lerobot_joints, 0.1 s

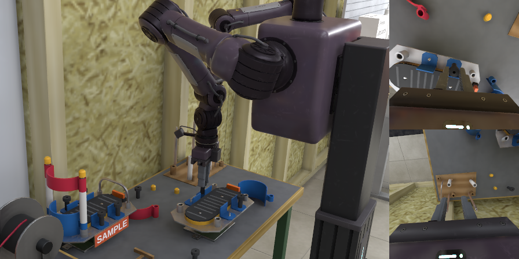R joints 119 56 -122 109 -77 12 140, 468 -271 279, 0 0 -100, 0 100 0, 31. L joints 107 -8 -135 109 -42 2 -150, 334 -7 108, 0 0 -100, 16 -99 0, 22. Torso joints 782. Base. Camera -336 1147 760, 49 -80 -34, -84 -54 5
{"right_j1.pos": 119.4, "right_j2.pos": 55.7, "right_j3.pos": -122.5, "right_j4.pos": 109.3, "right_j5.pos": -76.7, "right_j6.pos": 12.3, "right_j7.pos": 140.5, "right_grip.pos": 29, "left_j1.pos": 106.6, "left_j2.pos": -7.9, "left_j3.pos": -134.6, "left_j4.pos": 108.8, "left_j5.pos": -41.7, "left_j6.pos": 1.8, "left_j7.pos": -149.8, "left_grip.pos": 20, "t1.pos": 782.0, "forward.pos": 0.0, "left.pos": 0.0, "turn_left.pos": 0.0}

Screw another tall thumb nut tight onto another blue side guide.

{"right_j1.pos": 119.3, "right_j2.pos": 55.7, "right_j3.pos": -122.5, "right_j4.pos": 109.3, "right_j5.pos": -76.7, "right_j6.pos": 12.3, "right_j7.pos": 140.5, "right_grip.pos": 29, "left_j1.pos": 106.7, "left_j2.pos": -7.8, "left_j3.pos": -134.6, "left_j4.pos": 108.9, "left_j5.pos": -41.6, "left_j6.pos": 1.8, "left_j7.pos": -149.9, "left_grip.pos": 33, "t1.pos": 782.0, "forward.pos": 0.0, "left.pos": 0.0, "turn_left.pos": 0.0}
